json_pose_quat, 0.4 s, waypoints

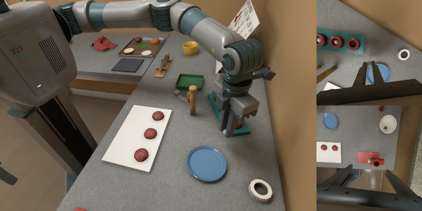R 463 -408 1182, 0 0 -100, 0 -100 0, 128. L 766 55 948, 0 -1 -100, 69 -72 1, 20. Base. Camera 760 -346 1420, -37 64 -67, 91 40 -12
{"right": {"position": [0.463, -0.408, 1.182], "rotation": [0.001, -1.000, 0.000, 0.001], "gripper": 0.128}, "left": {"position": [0.766, 0.055, 0.948], "rotation": [0.003, 0.928, 0.372, 0.001], "gripper": 0.020}, "base": [0.000, 0.000, 0.000]}

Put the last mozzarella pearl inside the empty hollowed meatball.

{"right": {"position": [0.462, -0.408, 1.182], "rotation": [0.000, -1.000, 0.000, 0.000]}, "left": {"position": [0.786, 0.146, 0.958], "rotation": [-0.001, 0.899, 0.438, -0.001], "gripper": 0.017}, "base": [0.000, 0.000, -0.001]}
